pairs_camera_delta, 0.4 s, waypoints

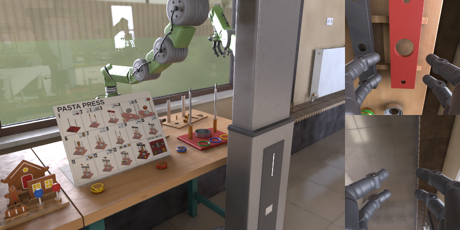R 326 -395 1776, 24 88 42, -56 -23 79, 39, tips 18 -28 147, 18 27 147, -18 27 146, -18 -27 146. L -314 24 1476, 3 96 28, -62 -20 76, 68, tips 19 42 147, 18 -42 147, -18 -42 147, -18 42 147. Base. Camera 509, -2 -96 -28

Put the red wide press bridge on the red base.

R: position x=+0 y=+0 z=+0 grip=-1 thumb thumb_x=+0 thumb_y=+0 thumb_z=+0 index index_x=+0 index_y=+0 index_z=+0 middle middle_x=+0 middle_y=+0 middle_z=+1 ring ring_x=+0 ring_y=+0 ring_z=+0 | L: position x=+2 y=+43 z=+17 rotation rx=+0.3 ry=-0.2 rz=+0.7 grip=-1 thumb thumb_x=+0 thumb_y=+1 thumb_z=+0 index index_x=+0 index_y=+0 index_z=+0 middle middle_x=+0 middle_y=+0 middle_z=+0 ring ring_x=+0 ring_y=+0 ring_z=+0 | base forward=+0 left=+0 turn_left=+0.0
